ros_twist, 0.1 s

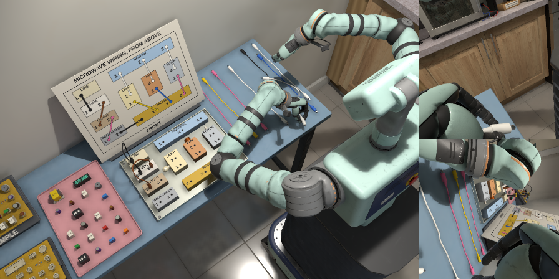R 534 -83 174, 53 1 -85, -6 100 -3, 8, tips 13 25 104, 13 54 105, 5 37 62. L 336 -44 45, -42 0 -91, -1 100 0, 1, tips 12 -29 104, 14 -48 105, 6 -38 52. Base. Camera -118 599 1289, 42 -23 -88, -58 -81 -6

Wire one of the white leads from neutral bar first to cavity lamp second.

right_twist: {linear: {x: 0.008, y: 0.003, z: -0.075}, angular: {x: 0.04, y: 0.05, z: 0.66}}
right_gripper: {position: 0.009}
right_thumb: {thumb_x: 0.000, thumb_y: 0.000, thumb_z: 0.000}
right_index: {index_x: 0.000, index_y: 0.000, index_z: 0.000}
right_middle: {middle_x: 0.000, middle_y: 0.000, middle_z: 0.000}
left_twist: {linear: {x: 0.000, y: 0.000, z: 0.000}, angular: {x: 0.00, y: 0.00, z: 0.00}}
left_gripper: {position: 0.000}
left_thumb: {thumb_x: 0.000, thumb_y: 0.000, thumb_z: 0.000}
left_index: {index_x: 0.000, index_y: 0.000, index_z: 0.000}
left_middle: {middle_x: 0.000, middle_y: 0.000, middle_z: 0.000}
cmd_vel: {linear: {x: 0.000, y: 0.000}, angular: {z: 0.00}}
